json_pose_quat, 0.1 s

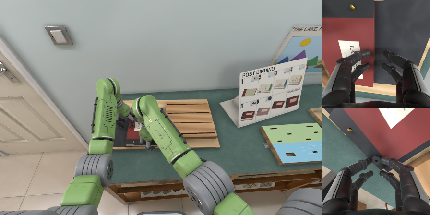R 446 32 55, -5 -5 -100, 76 -64 0, 19, tips 19 -17 147, 18 18 147, -18 15 146, -18 -15 147. L 567 169 49, 0 -13 -99, 3 99 -13, 27, tips 18 22 146, 18 -21 146, -18 -23 146, -18 21 147. Base. Camera 110 -1 731, 63 -2 -78, -2 -100 0
{"right": {"position": [0.446, 0.032, 0.055], "rotation": [0.013, 0.906, 0.421, -0.032], "gripper": 0.019, "thumb": [0.019, -0.017, 0.147], "index": [0.018, 0.018, 0.147], "middle": [-0.018, 0.015, 0.146], "ring": [-0.018, -0.015, 0.147]}, "left": {"position": [0.567, 0.169, 0.049], "rotation": [0.000, -0.017, -0.998, 0.063], "gripper": 0.027, "thumb": [0.018, 0.022, 0.146], "index": [0.018, -0.021, 0.146], "middle": [-0.018, -0.023, 0.146], "ring": [-0.018, 0.021, 0.147]}, "base": [0.000, 0.000, 0.000]}

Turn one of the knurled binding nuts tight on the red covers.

{"right": {"position": [0.446, 0.033, 0.055], "rotation": [0.012, 0.906, 0.421, -0.032], "gripper": 0.002, "thumb": [0.019, -0.005, 0.142], "index": [0.018, -0.001, 0.139], "middle": [-0.018, -0.002, 0.138], "ring": [-0.018, 0.003, 0.139]}, "left": {"position": [0.566, 0.170, 0.047], "rotation": [0.001, -0.017, -0.998, 0.062], "gripper": 0.026, "index": [0.018, -0.021, 0.147], "middle": [-0.018, -0.022, 0.147], "ring": [-0.018, 0.022, 0.147]}}
